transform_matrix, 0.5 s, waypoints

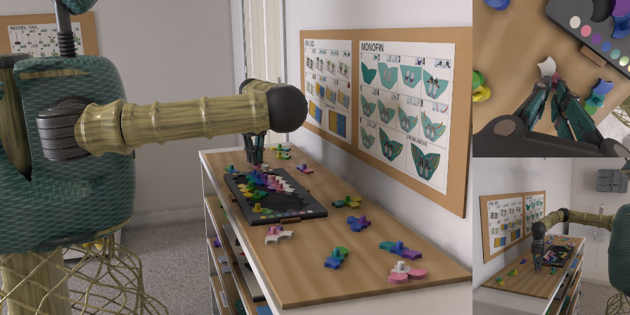R 588 183 44, 0 0 -100, -95 -32 0, 12. Base. Camera 329 -1420 479, 12 96 -26, 99 -13 -5
matrix: 0.320 -0.947 -0.003 0.588 -0.947 -0.320 -0.003 0.183 0.002 0.004 -1.000 0.044; gripper: 0.012
base: 0.000 0.000 0.000

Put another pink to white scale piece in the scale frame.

matrix: 0.295 -0.955 -0.003 0.590 -0.955 -0.295 -0.001 0.167 0.001 0.003 -1.000 0.083; gripper: 0.000
